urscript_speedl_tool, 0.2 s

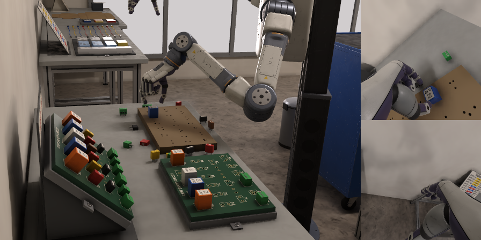R -144 227 1931, 0 100 0, -99 0 17, 96, tips 15 -12 123, 21 106 124, 4 106 125, -13 107 122, -28 104 102. L -76 472 1474, 0 100 -1, 96 0 27, 25, tips 15 -19 124, 15 -75 125, 6 -43 74, -10 -40 66, -21 -39 59. Base. Camera 554, 1 35 94, 100 -4 0

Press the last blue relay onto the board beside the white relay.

speedl(in_tool([0.000, 0.000, 0.000, 0.00, 0.00, 0.00]), a=5) # right
rq_move(0) # right
set_thumb([0.000, 0.000, 0.000]) # right
set_index([0.000, 0.000, 0.000]) # right
set_middle([0.000, 0.000, 0.000]) # right
set_ring([0.000, 0.000, 0.000]) # right
set_little([0.000, 0.000, 0.000]) # right
speedl(in_tool([0.009, 0.003, 0.020, 0.00, 0.00, 0.00]), a=5) # left
rq_move(188) # left
set_thumb([0.000, 0.000, 0.000]) # left
set_index([0.000, 0.000, 0.000]) # left
set_middle([0.000, 0.000, 0.000]) # left
set_ring([0.000, 0.000, 0.000]) # left
set_little([0.000, 0.000, 0.000]) # left
set_base([0.000, 0.000, 0.00])
